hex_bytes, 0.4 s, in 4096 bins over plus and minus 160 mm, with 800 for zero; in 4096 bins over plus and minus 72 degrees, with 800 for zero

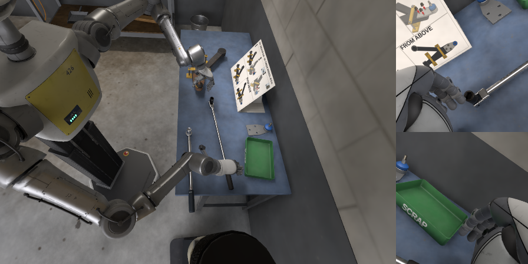R 201 874 295, 17 98 8, 98 -17 8, 80, tips 11 3 134, 25 99 136, 6 100 135, -11 100 131. L 78 851 803, -29 95 -5, -94 -30 -14, 80, tips 11 -3 134, 25 -99 136, 6 -99 135, -11 -100 131. Base. Camera 1025, 6 87 50, 100 -7 0

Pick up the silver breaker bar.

7F47FC7FE80080080082C8198AF8068007518057FF79180080179A8009456638BC7C67FC7FE8618197538068008AF8057FF8B18008018B0800800800800
